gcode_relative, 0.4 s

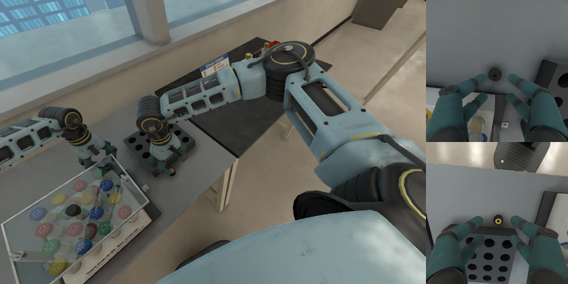R 435 -37 110, 0 -1 -100, -41 91 -1, 44, tips 18 -30 131, 19 30 131, -19 30 131, -19 -30 131. L 583 183 62, 0 0 -100, 44 -90 0, 33, tips 19 25 131, 19 -25 131, -19 -24 131, -19 25 131. Base. Camera 120 -32 610, 53 -27 -81, -45 -89 0

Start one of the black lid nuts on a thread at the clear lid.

T1 G91 G1 X1.0 Y2.2 Z-25.7 A0.1 B0.0 C-1.1 S44.3
T2 G91 G1 X0.0 Y0.0 Z0.0 A0.0 B0.0 C0.0 S33.2
